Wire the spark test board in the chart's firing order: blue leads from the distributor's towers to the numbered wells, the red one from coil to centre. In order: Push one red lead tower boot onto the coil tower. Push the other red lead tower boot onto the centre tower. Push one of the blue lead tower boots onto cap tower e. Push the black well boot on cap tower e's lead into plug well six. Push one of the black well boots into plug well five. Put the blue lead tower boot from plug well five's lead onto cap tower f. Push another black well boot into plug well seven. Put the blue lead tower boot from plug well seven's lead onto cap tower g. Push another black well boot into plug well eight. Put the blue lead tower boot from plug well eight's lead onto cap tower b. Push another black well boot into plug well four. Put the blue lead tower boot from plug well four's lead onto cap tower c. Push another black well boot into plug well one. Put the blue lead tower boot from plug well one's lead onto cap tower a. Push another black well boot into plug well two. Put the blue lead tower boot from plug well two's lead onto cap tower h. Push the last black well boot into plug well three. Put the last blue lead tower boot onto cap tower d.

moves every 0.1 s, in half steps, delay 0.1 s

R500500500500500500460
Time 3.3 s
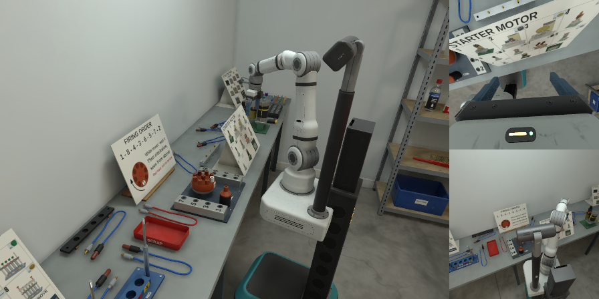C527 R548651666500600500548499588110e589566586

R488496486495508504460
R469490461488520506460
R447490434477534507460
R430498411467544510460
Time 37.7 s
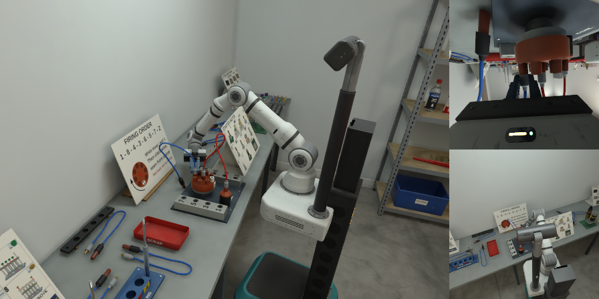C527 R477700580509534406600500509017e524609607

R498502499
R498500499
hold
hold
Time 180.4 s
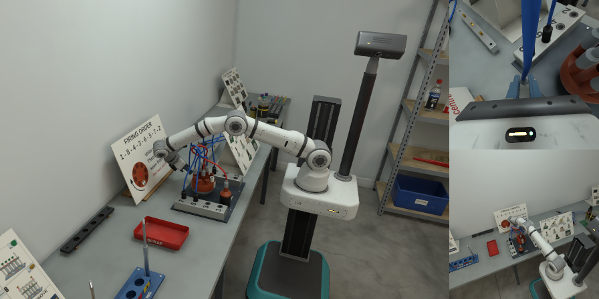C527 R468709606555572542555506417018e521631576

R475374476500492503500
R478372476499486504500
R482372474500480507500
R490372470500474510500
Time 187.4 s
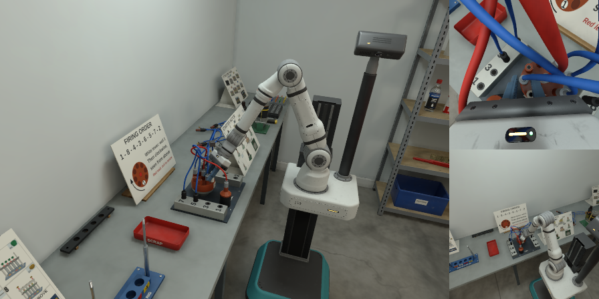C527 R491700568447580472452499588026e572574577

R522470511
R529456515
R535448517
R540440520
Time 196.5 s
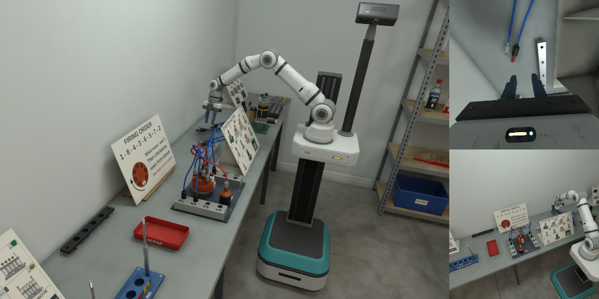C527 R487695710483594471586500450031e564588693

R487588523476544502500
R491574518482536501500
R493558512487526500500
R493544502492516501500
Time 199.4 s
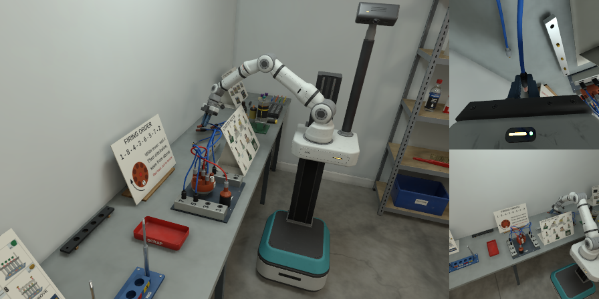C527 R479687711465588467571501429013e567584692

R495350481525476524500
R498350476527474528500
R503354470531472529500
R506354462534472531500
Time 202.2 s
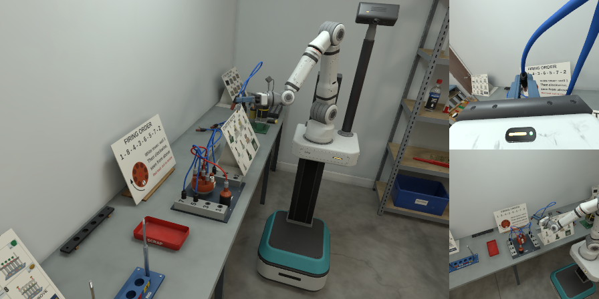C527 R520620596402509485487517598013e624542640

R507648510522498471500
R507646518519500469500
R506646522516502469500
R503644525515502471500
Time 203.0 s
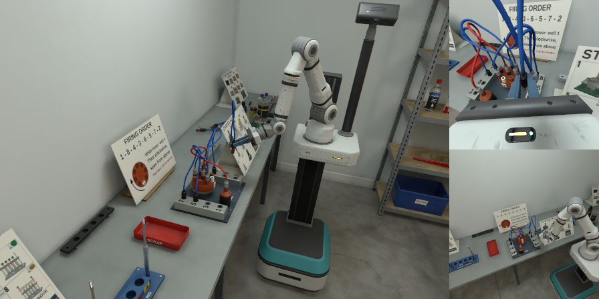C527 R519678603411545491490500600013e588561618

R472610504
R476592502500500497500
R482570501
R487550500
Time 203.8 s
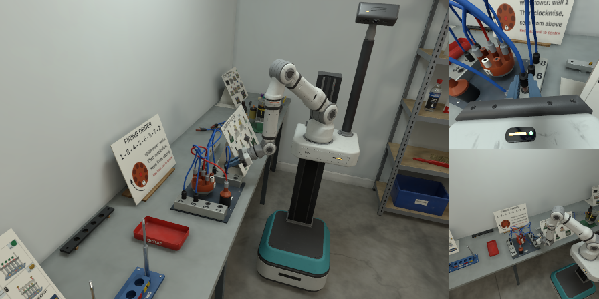C527 R513702603412547492491500600017e571581611

hold
hold
hold
hold
R496508499
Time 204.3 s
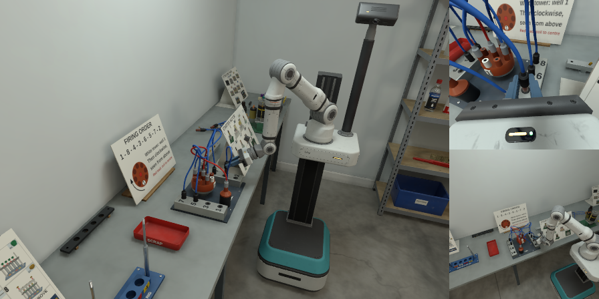C527 R513702603412547492491500600020e571581611

R491514498
R491518498
R496514499
R500512500
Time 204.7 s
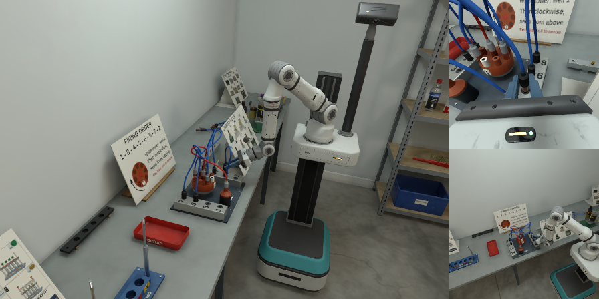C527 R512705603412547492491500600020e569584610

R502512501
R500510500
hold
hold
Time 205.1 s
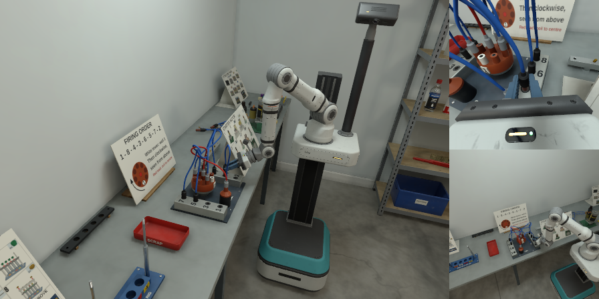C527 R512707603412547492491500600020e568586609

hold
hold
R500508500
R500516500
R500522500
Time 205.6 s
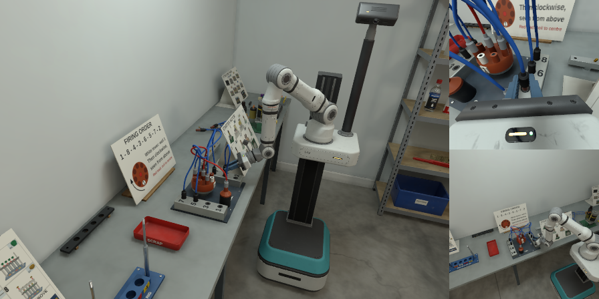C527 R512708603412547492491500600020e567587609

R500524500
R498526499
R497528500
R496534499
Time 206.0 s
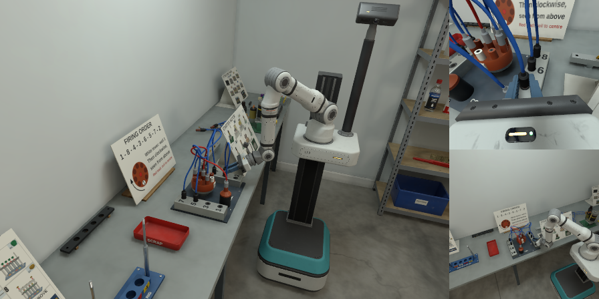C527 R512712603412546492491500600020e565591608

R496532499
R496524499
R496522499
R497512500
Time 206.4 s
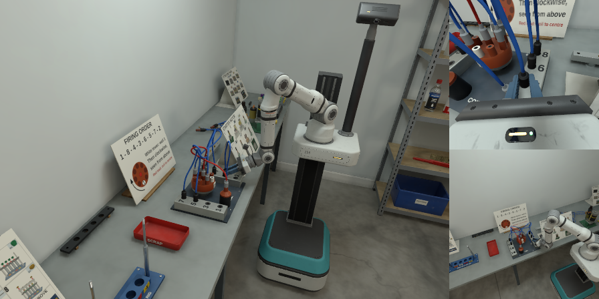C527 R512713603411545492491500600020e564593607

R497500500
R500498500
hold
R500498500
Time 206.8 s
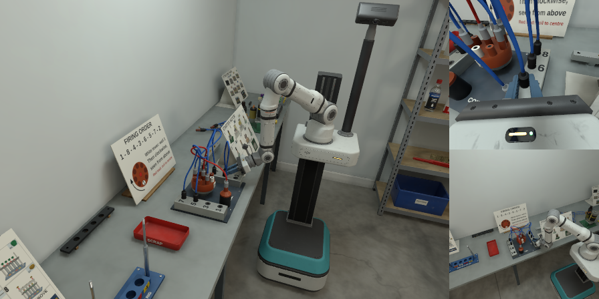C527 R512713603412547492491500600020e565592607

hold
hold
hold
hold
hold
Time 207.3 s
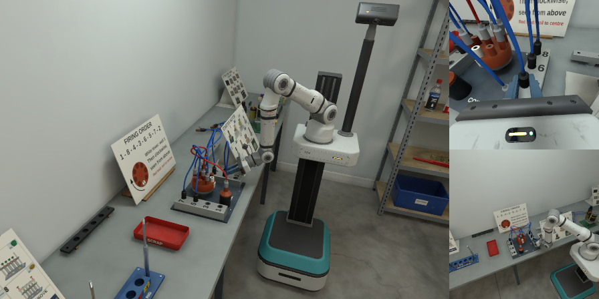C527 R512713603412547492491500600020e565592608

R500498500500500500510
R500500500500500500509
R503498500
R509496502
R522490501
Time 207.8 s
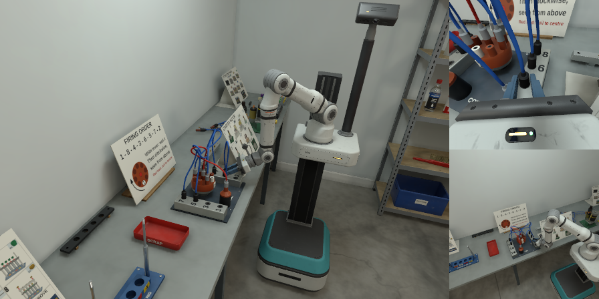C527 R512713603412547492491500600029e565592607

R533484503503500500500
R543482503508506503500
R546484502517512508500
R544490496526518509500
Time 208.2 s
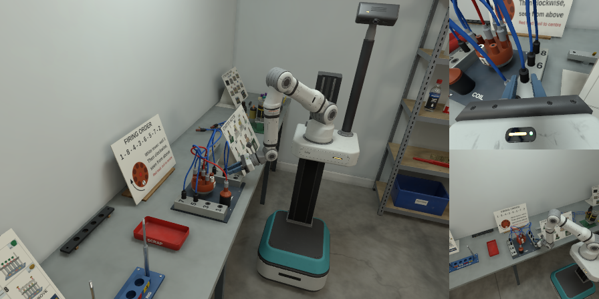C527 R519710603411546496493496600029e570590602

R539496485528524506497
R535502461520530497500
R529504436506534489500
R518504421493538487500
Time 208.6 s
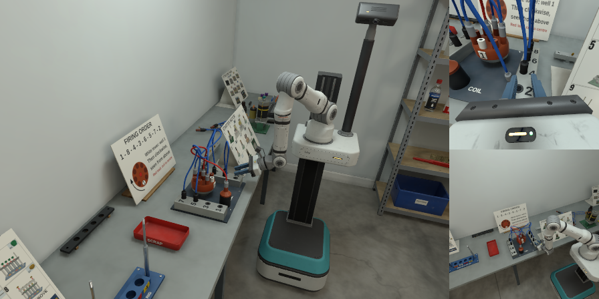C527 R527709598412544518510481598026e583590588

R504506422487542487500
R491508443488546496500
R483510467492548501500
R484514488496544502500
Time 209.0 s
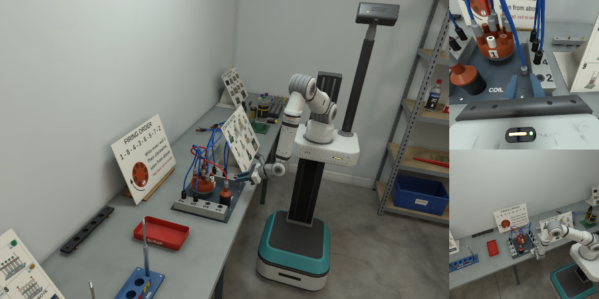C527 R527710584423550539538487591026e588592582

R486514499499538502500
R487516507500528500500
R487516510501518498500
R491510508
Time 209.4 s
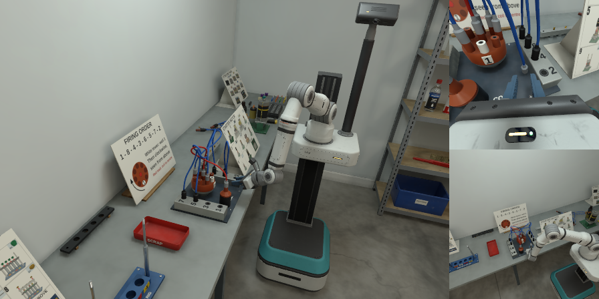C527 R524713584434550556559488580026e585599580

R496504505500502500500
R500500503
hold
R498502503
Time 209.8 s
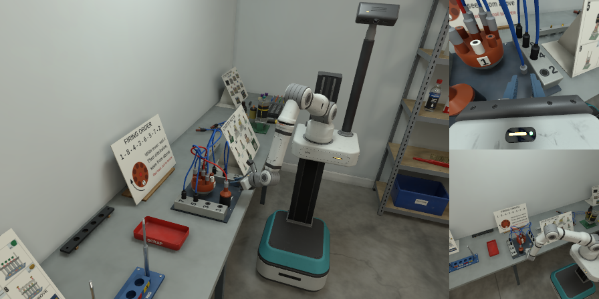C527 R523714585436550558561487578026e584600580

R477510513
R459520524501500498500
R459520527
R475516519
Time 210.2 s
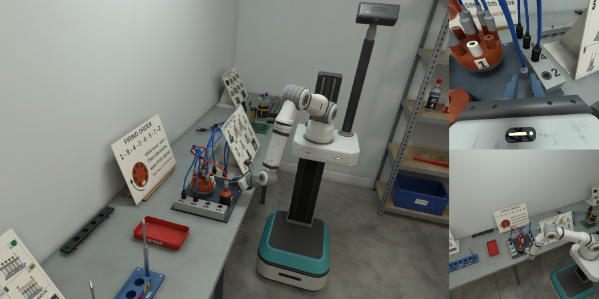C527 R518717588436551558561487578026e580603582

R491506508
hold
R499500502
hold
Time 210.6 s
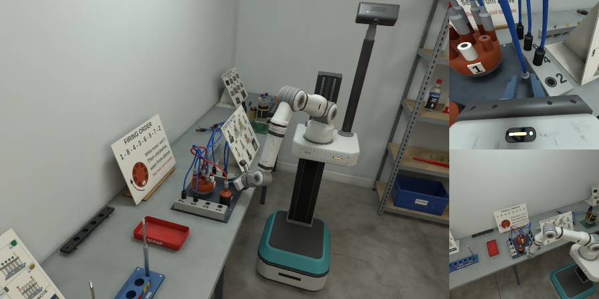C527 R516718590436551558561487578026e578603583

hold
R498502503
R495504506
R492506507
R492506507
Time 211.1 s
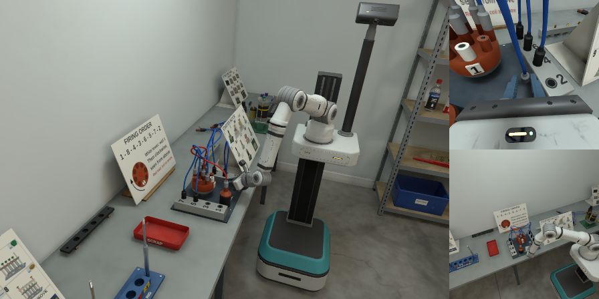C527 R515719591436551558561487578026e578604583

R492506507
R494504505
R496502505
hold
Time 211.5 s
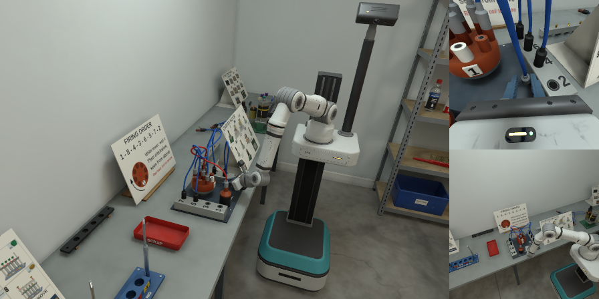C527 R514720592436551558561487578026e577605584

hold
hold
hold
hold
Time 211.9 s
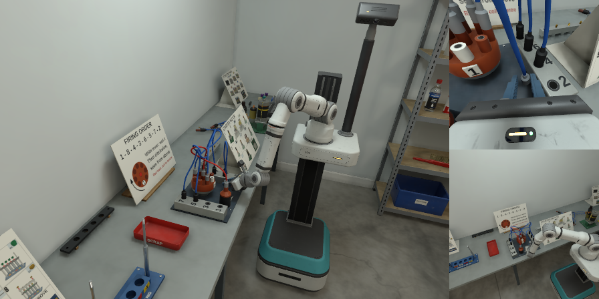C527 R514720592436551558561487578026e577605584

R499500504500500500474
hold
hold
hold
hold
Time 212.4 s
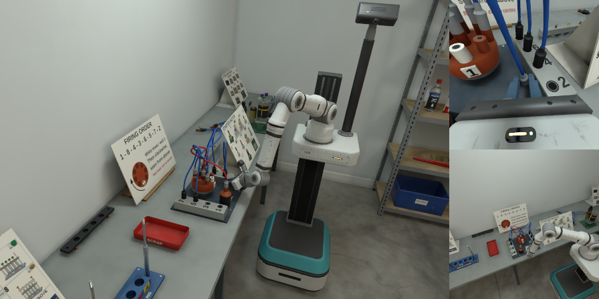C527 R514720592436550558561486578018e576605584

hold
hold
hold
hold
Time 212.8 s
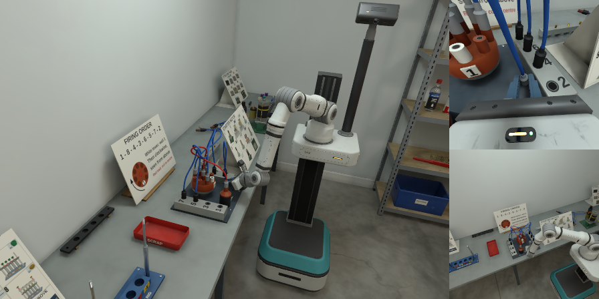C527 R514720592436550558561486578018e576605584

hold
R500498497
R507482488
R518462476
R532438464
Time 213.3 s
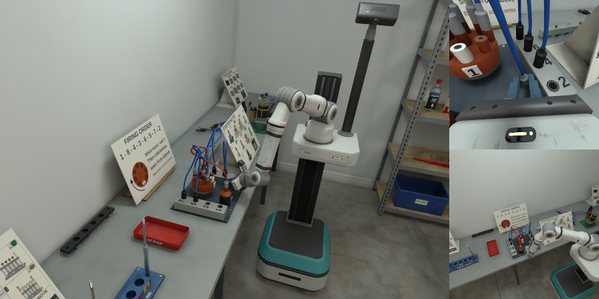C527 R514718591436551558561487578018e579602584

R539424452499500502500
R541416436496498502500
R540418425493496502500
R533430407489492502500
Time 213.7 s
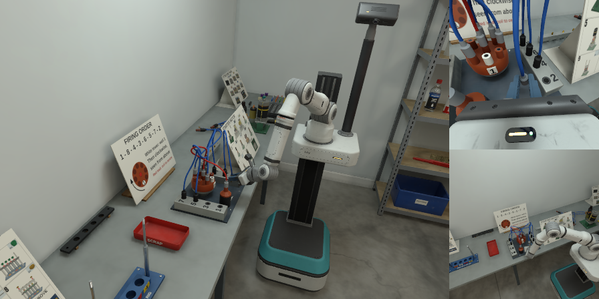C527 R522703580435551556560489579018e590590582

R524446393484488501500
R520460382486490502500
R520472382492494501500
R511486393501504498500
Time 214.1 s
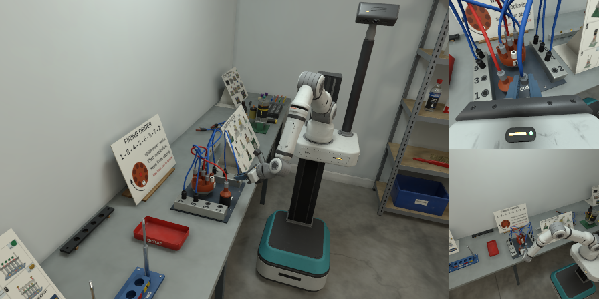C527 R527692558431555547555497584018e598587578

R497496412508514499500
R464502442508524499500
R436502469502530501500
R407498500496534502500
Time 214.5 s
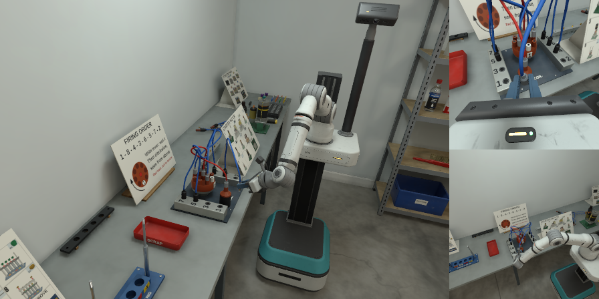C527 R524691542438554557564493576018e595603571

R393496519494534505500
R388496538492534507500
R393496552491532508500
R404496563490530507500
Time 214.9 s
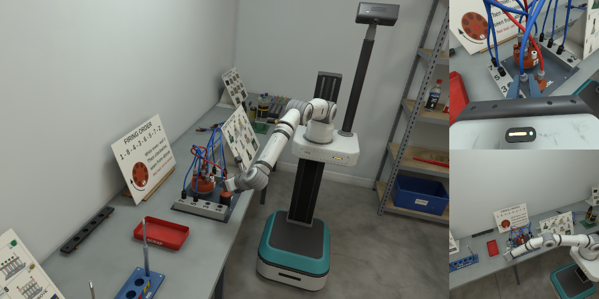C527 R503691547452555568581499558018e581621575

R418498568491524506500
R436502567495516504500
R453504562498510503500
R467504550
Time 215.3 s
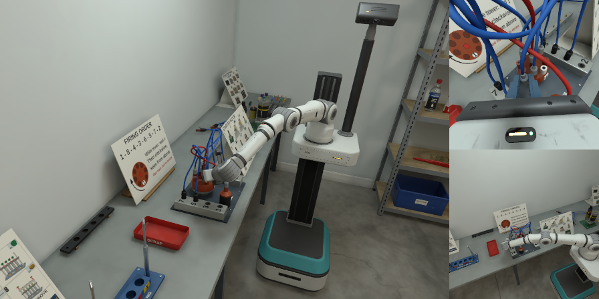C527 R488691560461558572589504545018e571626581

R478502539
R489502522
hold
hold
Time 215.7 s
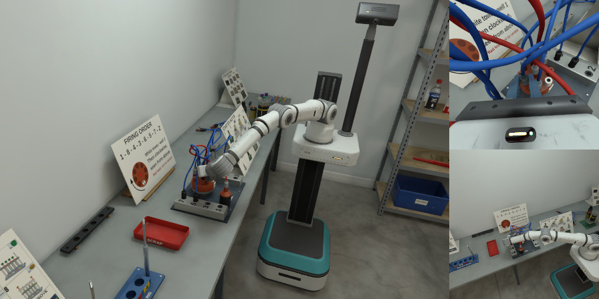C527 R484692567462558572590505544018e569624584

hold
hold
R498506506
R494514511501500498500
R494518511
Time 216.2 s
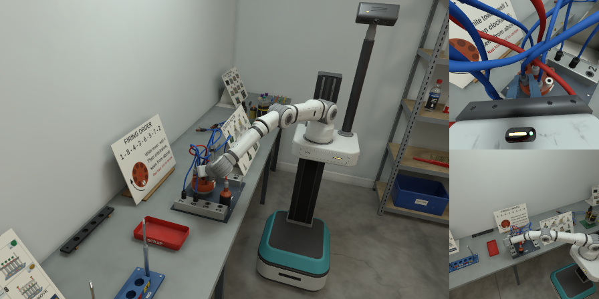C527 R483693568462557572590505544018e569625584

R499516504
R502514501
R500512500
R500510500
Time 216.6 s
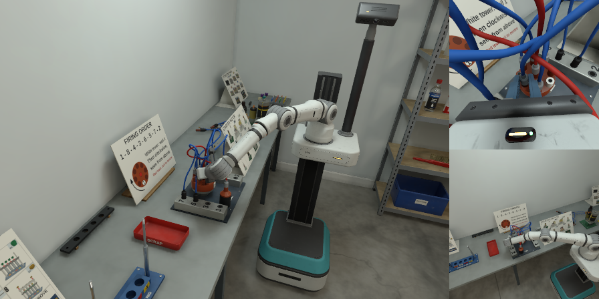C527 R483696568462557573590504544018e569627584

hold
hold
R500514500
R499524502
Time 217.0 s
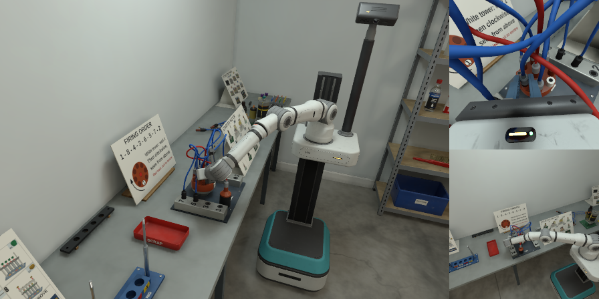C527 R483697568462557573590504544018e569628584

R498530503
R498532506
R498526506
hold
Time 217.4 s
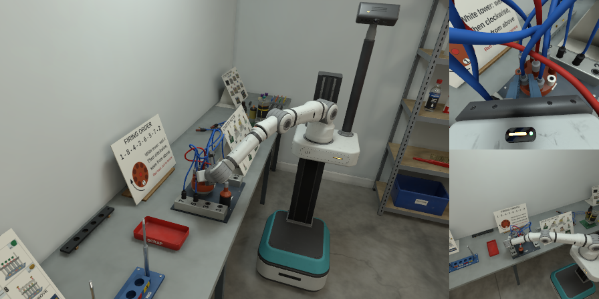C527 R483699568461556573590504544018e568631584

R498512503
R500502500
R500498500
hold
